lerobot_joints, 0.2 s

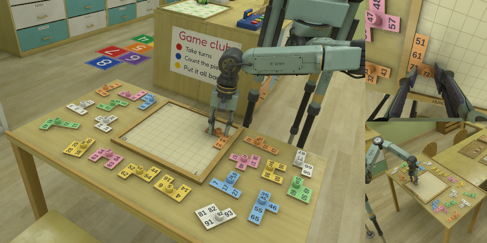R joints -27 108 95 119 77 77 -93, 582 -228 34, 0 0 -100, 5 -100 0, 40. Torso joints 547. Base. Camera 1406 -143 603, -80 -21 -56, -30 95 8
{"j1.pos": -26.9, "j2.pos": 107.7, "j3.pos": 95.2, "j4.pos": 119.5, "j5.pos": 76.8, "j6.pos": 77.2, "j7.pos": -93.0, "grip.pos": 33, "t1.pos": 547.5, "forward.pos": 0.0, "left.pos": 0.0, "turn_left.pos": 0.0}

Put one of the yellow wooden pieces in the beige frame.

{"j1.pos": -27.3, "j2.pos": 108.4, "j3.pos": 94.1, "j4.pos": 119.4, "j5.pos": 75.7, "j6.pos": 77.8, "j7.pos": -92.7, "grip.pos": 33, "t1.pos": 547.5, "forward.pos": 0.0, "left.pos": 0.0, "turn_left.pos": 0.0}
